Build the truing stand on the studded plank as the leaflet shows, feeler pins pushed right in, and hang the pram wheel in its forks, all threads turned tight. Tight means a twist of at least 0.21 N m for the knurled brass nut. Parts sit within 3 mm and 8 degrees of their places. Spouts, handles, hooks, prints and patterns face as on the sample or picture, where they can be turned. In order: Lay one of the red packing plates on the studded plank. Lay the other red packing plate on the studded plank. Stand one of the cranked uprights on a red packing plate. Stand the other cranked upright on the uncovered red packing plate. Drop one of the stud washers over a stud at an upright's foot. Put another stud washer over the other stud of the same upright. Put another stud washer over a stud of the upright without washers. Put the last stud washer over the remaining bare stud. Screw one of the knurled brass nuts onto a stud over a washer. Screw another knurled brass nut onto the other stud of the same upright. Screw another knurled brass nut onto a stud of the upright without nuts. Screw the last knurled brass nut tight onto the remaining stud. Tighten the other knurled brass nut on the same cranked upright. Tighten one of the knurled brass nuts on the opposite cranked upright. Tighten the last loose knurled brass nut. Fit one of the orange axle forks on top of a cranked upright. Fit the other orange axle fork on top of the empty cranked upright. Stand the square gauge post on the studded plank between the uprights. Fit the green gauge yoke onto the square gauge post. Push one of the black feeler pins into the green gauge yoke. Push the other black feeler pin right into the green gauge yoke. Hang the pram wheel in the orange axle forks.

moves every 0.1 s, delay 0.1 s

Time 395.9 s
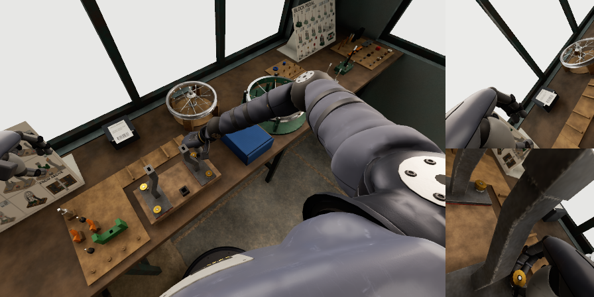C557 R470678358500600500403500524017t508530623i524559624m505564625r490542556l478542551e554579340 L397598306496598520520521404033t515477624i524429626m506429626r490460566l479461560e367557201 E473557

R500500503500510499500t517529488r500501500
R501500503500507499500
R501499503
Rt518530487m500482491
hold
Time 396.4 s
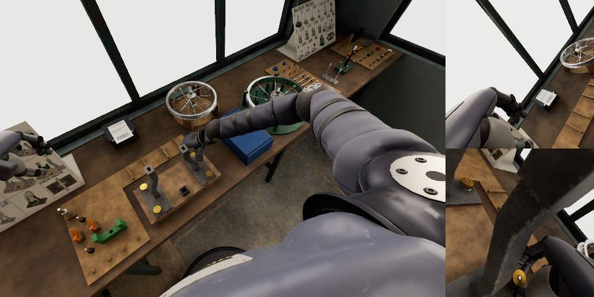C557 R470677358500600499407501536017t510530623i524559624m505564625r490543556l478542551e558584337 L397598306496598520520521404033t515477624i524429626m506429626r490460566l479461560e367557201 E473557

R500500500500500500500
hold
hold
Rt519530487i497486494
Rt513527490i497488495m500484493
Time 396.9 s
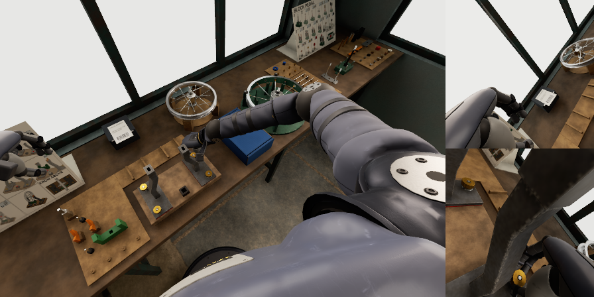C557 R470677357500600499406500535014t519532623i524558624m505564625r490543556l478542551e557584337 L397598306496598520520521404033t515477624i524429626m506429626r490460566l479461560e367557201 E473557

Rt494503499i499497499m500494498
Rt488479507i501504501m500504501
Rt488478507i502505501m500506501
Rt489479506i501506501m500507501
Rt489480505i501506501m500506501
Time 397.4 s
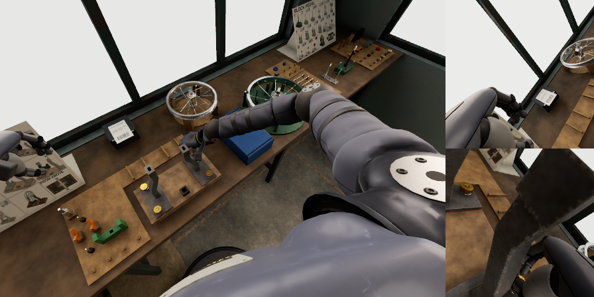C557 R469676357499600499407500536006t524541620i524560624m505565625r490543556l478542551e557584338 L397598306496598520520521404033t515477624i524429626m506429626r490460566l479461560e367557201 E473557

Rt489483502i500508500m501505500r500498503l500499503
Rt493491501i500507501r500497504
Rt499498501i499505501r500498507l501498506
Rt502502500
Rr500499503l500500503
